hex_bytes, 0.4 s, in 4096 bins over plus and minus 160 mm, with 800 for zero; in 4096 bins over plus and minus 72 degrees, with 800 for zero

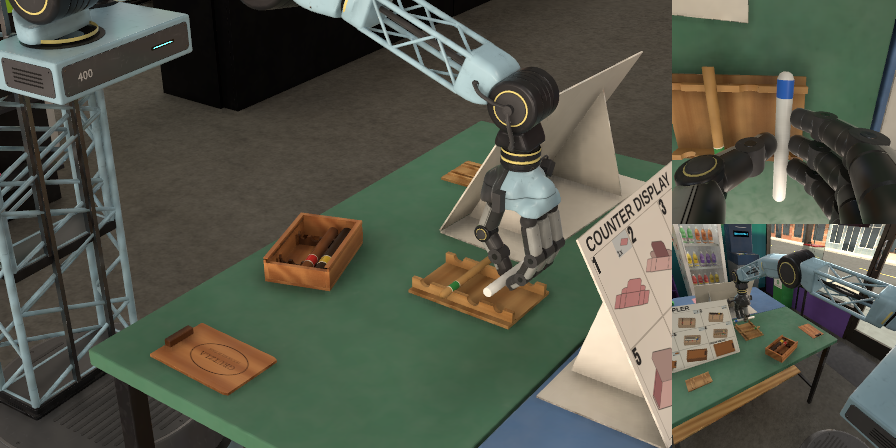R 253 818 1405, 0 100 -1, 76 -1 -65, 10, tips 0 -19 176, 30 14 178, 0 14 178, -30 14 178. Base. Camera 893, -2 46 89, 100 4 0

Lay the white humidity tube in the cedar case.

72E54276F80D807AC1FFF800800800800800800800800800800800800800800800
